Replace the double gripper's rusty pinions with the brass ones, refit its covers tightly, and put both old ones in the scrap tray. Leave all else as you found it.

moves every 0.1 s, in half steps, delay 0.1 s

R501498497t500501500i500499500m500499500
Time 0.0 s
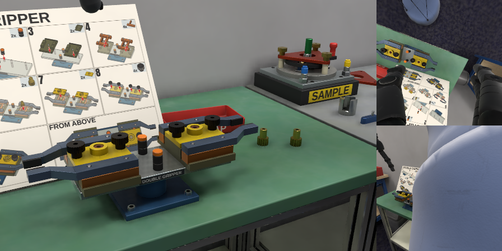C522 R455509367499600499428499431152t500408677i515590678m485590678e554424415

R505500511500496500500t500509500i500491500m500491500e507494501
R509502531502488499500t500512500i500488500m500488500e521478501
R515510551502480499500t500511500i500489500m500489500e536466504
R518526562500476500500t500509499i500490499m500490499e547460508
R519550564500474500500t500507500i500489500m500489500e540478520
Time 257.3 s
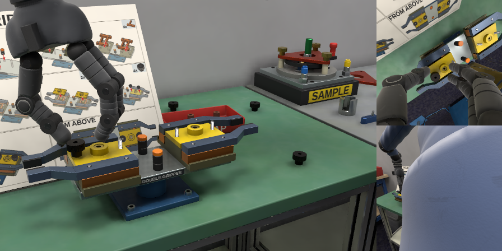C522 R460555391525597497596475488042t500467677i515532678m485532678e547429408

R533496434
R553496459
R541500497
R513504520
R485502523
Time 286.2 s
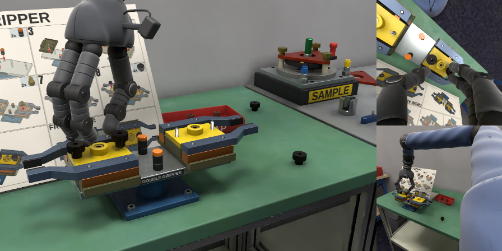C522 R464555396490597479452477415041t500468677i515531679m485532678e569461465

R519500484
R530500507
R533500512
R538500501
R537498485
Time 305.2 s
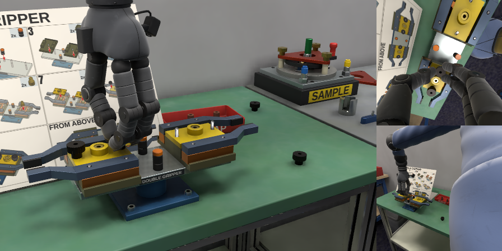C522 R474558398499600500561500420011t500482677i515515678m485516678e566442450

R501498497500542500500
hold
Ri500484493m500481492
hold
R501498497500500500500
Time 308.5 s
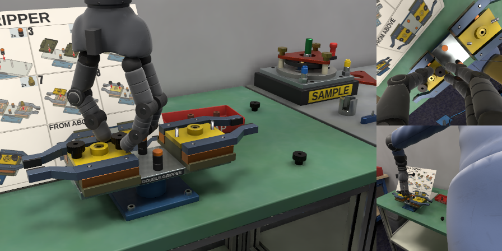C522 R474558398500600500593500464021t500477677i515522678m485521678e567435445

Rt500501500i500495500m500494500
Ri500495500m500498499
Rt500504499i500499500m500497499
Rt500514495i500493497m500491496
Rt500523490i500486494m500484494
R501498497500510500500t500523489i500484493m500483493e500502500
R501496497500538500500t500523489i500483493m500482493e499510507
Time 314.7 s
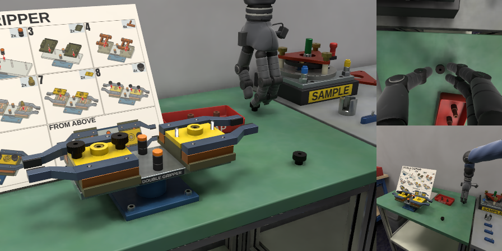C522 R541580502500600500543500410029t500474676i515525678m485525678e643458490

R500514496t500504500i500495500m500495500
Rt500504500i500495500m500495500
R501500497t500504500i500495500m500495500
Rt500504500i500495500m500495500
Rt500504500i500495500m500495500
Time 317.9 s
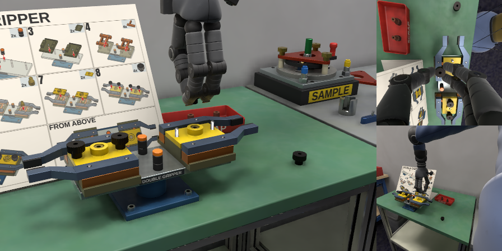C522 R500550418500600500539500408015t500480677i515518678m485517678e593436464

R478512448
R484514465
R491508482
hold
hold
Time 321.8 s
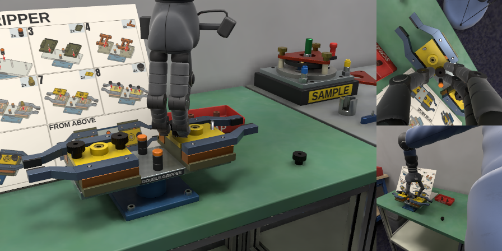C522 R495557409500600500479500402020t500478677i515520678m485520678e585439462

Rt500490500i500511500m500511500
hold
hold
R501498497498494501500
R499496498485466501500
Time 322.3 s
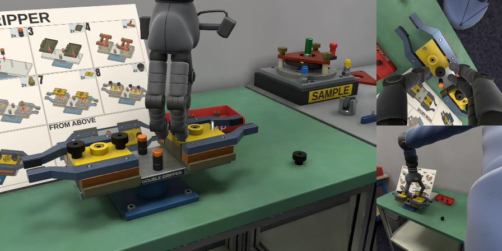C522 R495557409500600500479500402042t500467677i515532678m485532679e585439462

R498492501470434499500e531522534
R496492502467418497500e515506512
R495490498472416494500e488484481
R493490495484416495500e465464453
R495490494494414496500e454452432
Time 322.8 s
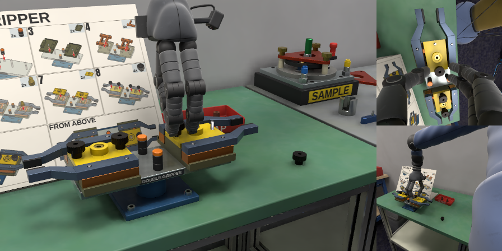C522 R495556409510597479541477412042t500467677i515532678m485532679e585437460

R497492495499412498500e452446419
R498496496500412500500e454446414
R498496496500412500500
R499496494500416500500
R501498479501442502500
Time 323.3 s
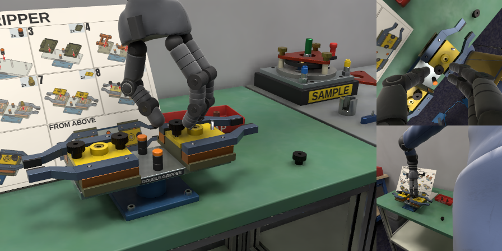C522 R494555409523597492592476471042t500467677i515532678m485532679e574422438

R504498464503476501500
R526498458
R549498455e521492510
R547500478
R524500508
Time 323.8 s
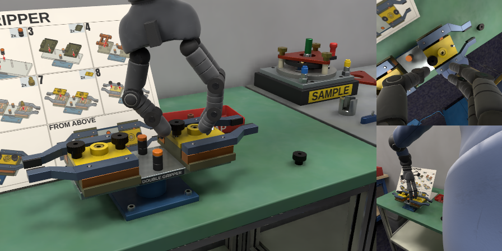C522 R501555400523597498596476488042t500467677i515532678m485532679e577419436

R495502521
R476502519
R474500524
R485498537t500497501
R502498539
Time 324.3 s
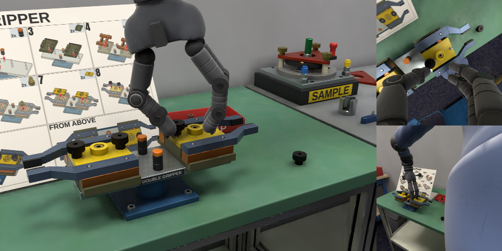C522 R498555405524597497596476489044t500465677i515532678m485532679e576420437

R517498534
R528498524t500504499
R534498514t500506499
R528496515t500508498e518494509
R510492520t500508498
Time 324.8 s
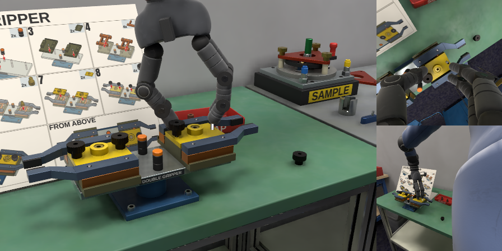C522 R504556413523597497596477488046t500464677i515532678m485532679e582419441

R475492508t500504499
R443498484t500499500
R444500452
R471498425
R516496427e494498492
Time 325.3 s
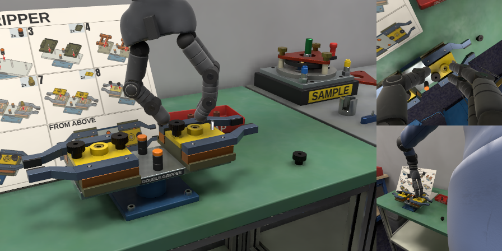C522 R495555409524597497596476488041t500468676i515532678m485532679e573421435

R550496443e519494511
R547500478e524498521
R523504511e514504520
R497504524e500506509
R476500519
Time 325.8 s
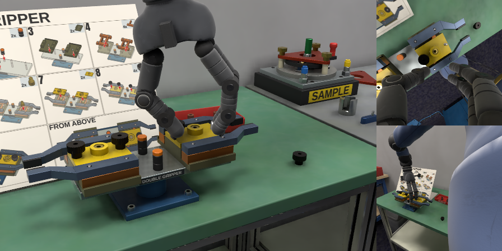C522 R503555402523597497596477488041t500468676i515532678m485532679e577420437

R475498526t500498501
R487498536t500497501
R502498539
R516498532t500503500
R527498522
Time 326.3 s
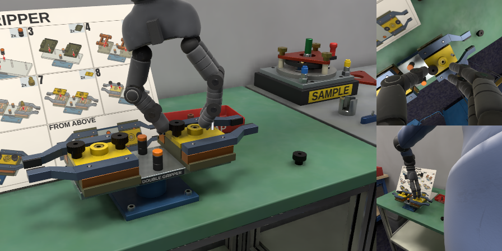C522 R498556409523597497596476488047t500463677i515532678m485532679e576420437

R534498514t500506499
R528496515t500508499
R513492520
R475494508t500504499e481502485
R441498485t500499500e450510467
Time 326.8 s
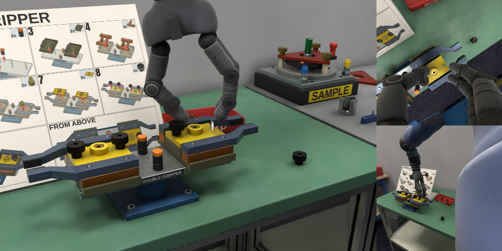C522 R504555415523597497596477487041t500469677i515532678m485532679e581419440

R444498452e446512465
R473498426e465508475
R516496427e495502496
R550496443e519496515
R547500478e524498521
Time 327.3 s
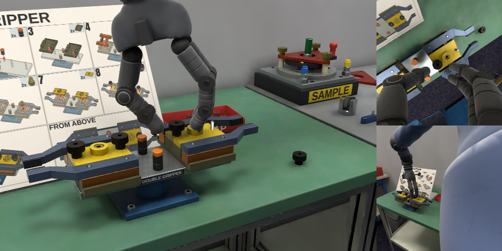C522 R496555403524597498596476488042t500468677i515532678m485532679e574420434

R523502511e514504520
R496504522e500508509
R477500521e486508498
R475498526t500498500e487506496
R485500537t500498500e496504502
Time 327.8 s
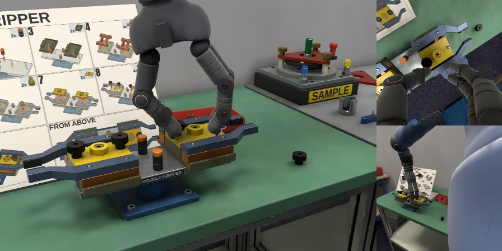C522 R499555403524597497596476489042t500467677i515532678m485532679e575420437

R504500538
R516498532
R527498522t500504499
R534498514t500506499
R528496515t500507499
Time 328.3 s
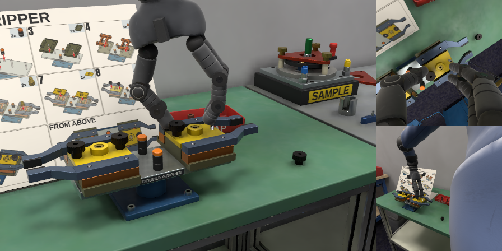C522 R502556412523597497596477488047t500462677i515532678m485532679e581420440

R514492522t500507499
R502492517
R498496505t500499500
hold
R501498497
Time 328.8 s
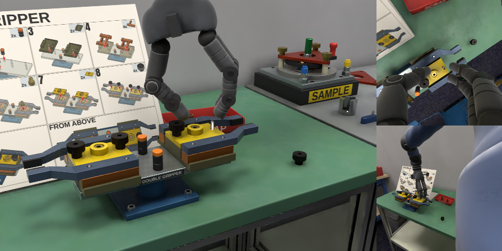C522 R504555416523597497596476488041t500468676i515532678m485532679e582419441

hold
hold
R466498486
R437498469499500498500
R448500441i500499500e445512463
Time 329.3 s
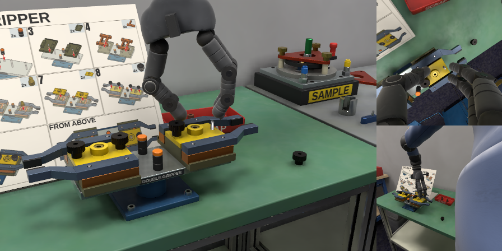C522 R500555415524597497596476488042t500467676i515532678m485532679e576421438

R481500422e469504475
R524496429e502498499
R551496451e523496518
R545500486e523500524
R519504515e514504518
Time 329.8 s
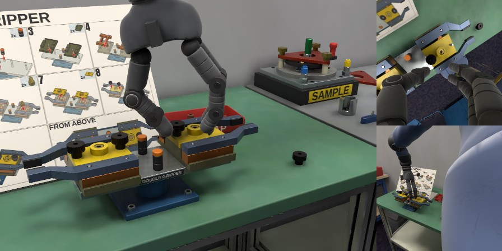C522 R502555399524597497596476488042t500467676i515531678m485532679e577420437

R489504523
R474500520
R476498528
R490498537t500498501
R507498537
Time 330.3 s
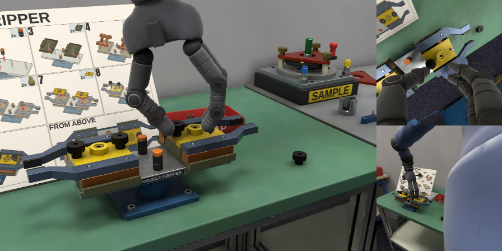C522 R498555405524597497596476489044t500465677i515531678m485532679e575421437

R520498530
R531498520t500505500
R534498514t500507499
R524496517t500508499
R506492520t500508498
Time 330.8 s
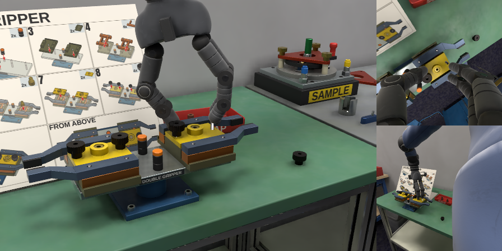C522 R504556413524597497596476488044t500465678i515531678m485532679e581420441

R468494503t500502499e475502481
R439498477t500499500e449510466
R449498443e449510466
R480498425e469506478
R524496432501500502500t500499500
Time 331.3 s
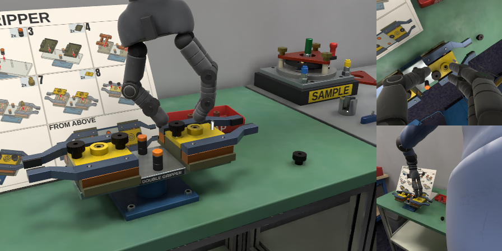C522 R495555408525597497596475488041t500468677i515531678m485532679e573421434

R552498449
R545500484
R519504515
R489504523
R474500520
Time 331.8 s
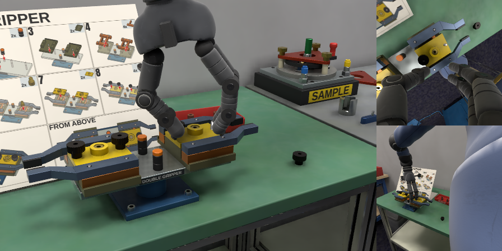C522 R503555402524597497596476488041t500468676i515531678m485532679e576421438

R476498528
R490498537t500498501e499500498
R506500538
R518498531
R531498520t500505499
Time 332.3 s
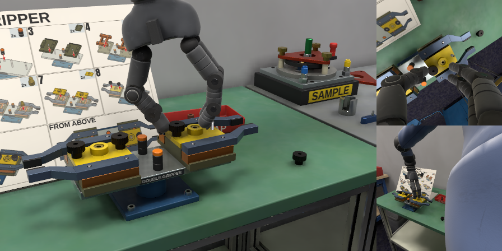C522 R499556410524597496596476488047t500462678i515531678m485532679e578421439

R536498513
R524494517t500508498
R506492520t500508498
R468494503t500502499
R440498479t500499500
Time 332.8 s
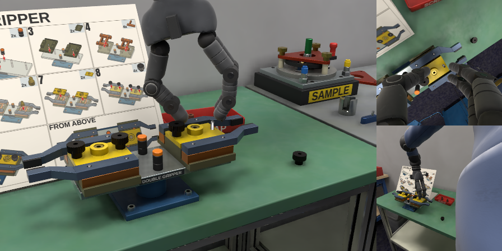C522 R504555415524597497596476487040t500469676i515531678m485532679e580420440

R449500445
R481498424t500498501e468504473
R524496429e499496494
R551496451e522494516
R545500486
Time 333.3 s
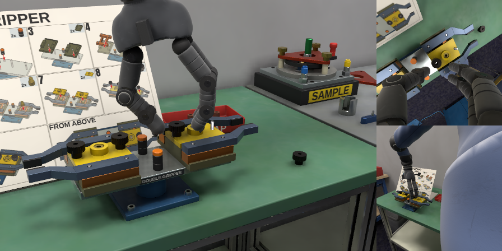C522 R499555401524597498596476488042t500467677i515531678m485532679e575420436

R519504515
R489504523
R474500520
R476498528t500498500
R490498537
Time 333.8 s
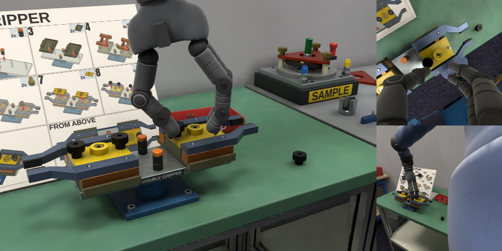C522 R499555403524597497596476489042t500467677i515531678m485532679e575421437

R506500538
R518498531
R530498519t500505499
R533496512t500506499
R524494517t500507499e517494507
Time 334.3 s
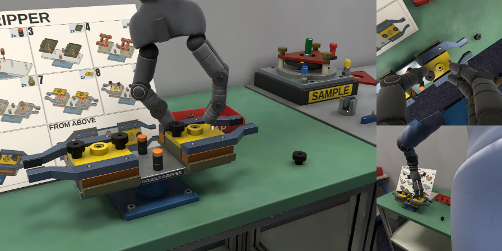C522 R502556412523597497596476488047t500462677i515531678m485532679e581421441

R511492521t500507499e509494500
R504494516t500502500
Rt500499500
hold
hold
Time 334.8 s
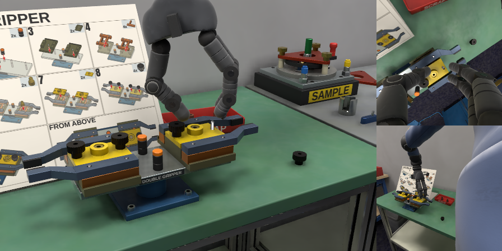C522 R505555416524597497596476488041t500468676i515531678m485532679e582419442

R465498484
R437498469
R446500442
R481498422
R525496431
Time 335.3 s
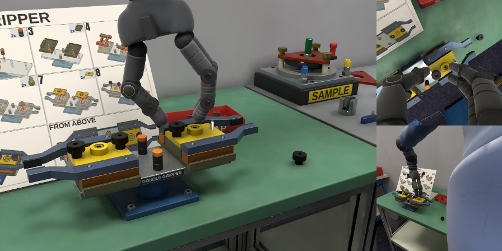C522 R495555408524597497596475488042t500467676i515531678m485532679e573422435

R553496450e522494511
R545500486
R519504515
R489504523
R474502520
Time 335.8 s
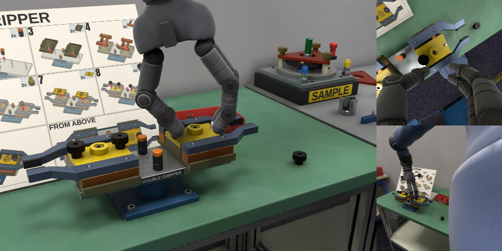C522 R503555402524597497596476488041t500468676i515531678m485532679e577421438

R476500528502502499500t500497501
R490498537
R507498537
R518498531
R531498520
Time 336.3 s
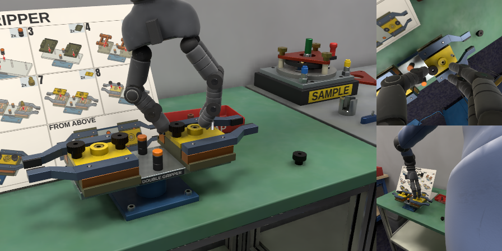C522 R499556410524597497596476488046t500462677i515531678m485532679e577421439

R533498512t500506499
R523494515t500507499
R506492520t500507499e503494496
R469494505t500502500
R440498479t500499500
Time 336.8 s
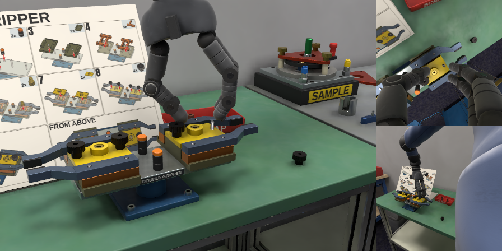C522 R504555415524597497596476487040t500469677i515531678m485532679e580420440

R449500443
R481498424
R524496429
R551496451
R545500486
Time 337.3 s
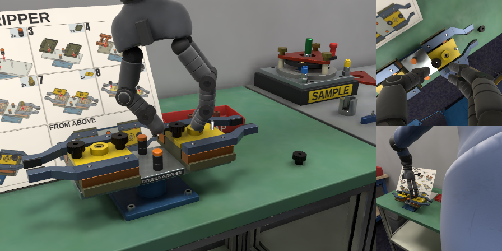C522 R499555401524597498596476487042t500467677i515531678m485532679e575421437

R519504515e513500512
R490504521
R473500518
R476498528
R490498537t500498501
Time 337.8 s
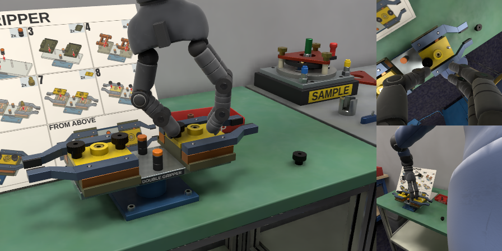C522 R499555403524597497596476488042t500467677i515531678m485532679e575421437

R506500538
R519500533
R529498521t500505499
R533496512
R524494517t500507498
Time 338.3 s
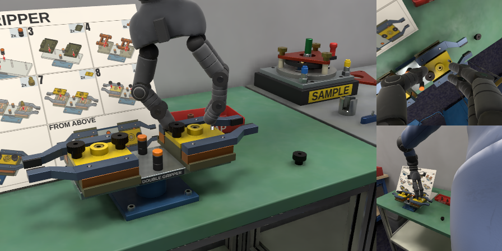C522 R502556412524597497596476487047t500462678i515531678m485532679e580421441

R506492520t500508498
R469494505t500503499
R440498479t500499500e445510463
R449500445
R481498422
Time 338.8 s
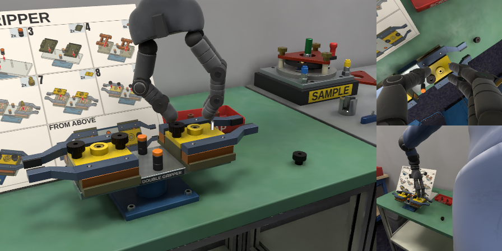C522 R496555412524597497596475487040t500468676i515531678m485532679e574421436

R523496430
R551496451
R546500485
R519504515
R489504522
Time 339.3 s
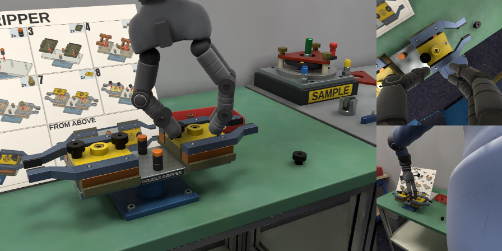C522 R503555401524597498596476487042t500467676i515531678m485532679e577421439

R473500518
R474500529t500496501e488502490
R486500539
R504500543t500496502
R518498536
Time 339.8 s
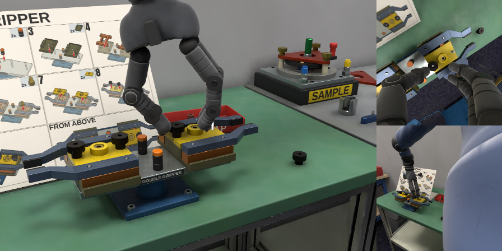C522 R498555406524597497596476488044t500465677i515531678m485532679e575421437

R531496520t500502500
R534496510t500503500
R522494513t500504499
R503492519t500505499
R469494505
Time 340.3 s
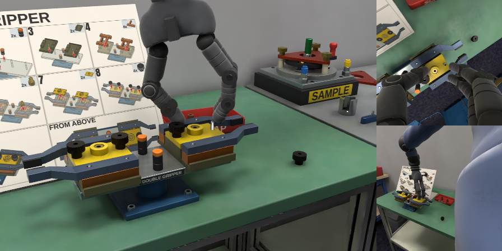C522 R504555414524597497596476487044t500465678i515531678m485532679e581420442

R440498484t500501500
R448500464
R475500459501506502500
R498500474503534510500e516518535
R505500493504558516500
